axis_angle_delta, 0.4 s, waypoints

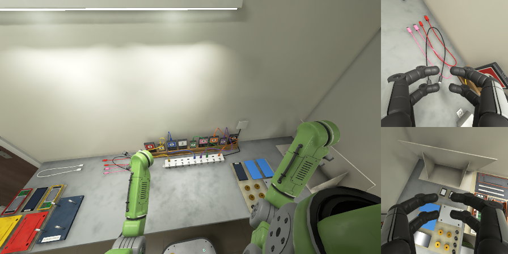R 357 -589 331, 16 -62 -77, -97 -26 0, 20, tips 19 -18 131, 18 18 131, -18 18 130, -18 -18 131. L 573 247 124, 53 39 -76, 78 -56 26, 17, tips 19 17 130, 18 -17 130, -18 -16 130, -18 16 131. Base. Camera 114 -14 808, 71 -11 -69, -15 -99 0

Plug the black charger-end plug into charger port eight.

right position: 0.0 0.0 0.0; gripper: 2.0; thumb: 0.0 -0.1 0.0; index: 0.0 0.1 0.0; middle: 0.0 -0.1 -0.1; ring: 0.0 0.1 0.0
left position: -0.5 2.8 -2.8; rotation: -0.62 0.77 0.13 27.1; gripper: 1.7; index: 0.0 0.0 0.0; middle: 0.0 0.0 0.0; ring: 0.0 0.0 0.0
base: 0.0 0.0 0.0
